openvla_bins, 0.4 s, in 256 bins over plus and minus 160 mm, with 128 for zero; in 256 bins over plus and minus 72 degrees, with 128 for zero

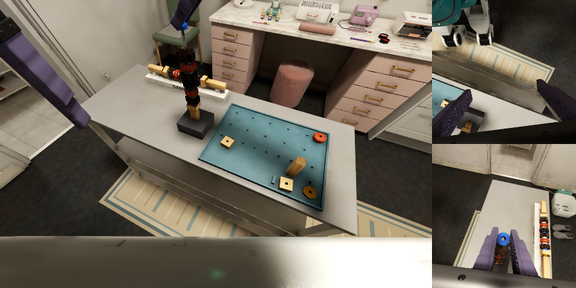R -81 -286 367, -63 23 74, 35 -77 53, 23. L -269 -33 232, 0 57 82, -99 8 -6, 128. Camera 1257, 0 -57 -82

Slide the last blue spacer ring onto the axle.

128 130 131 128 128 128 0 128 128 128 128 128 128 255
